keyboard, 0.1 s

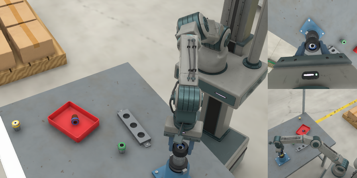R 150 903 711, 0 100 0, -97 0 24, 49. Base. Camera 1096, 0 67 74, 100 0 0

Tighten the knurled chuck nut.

> e1 x10
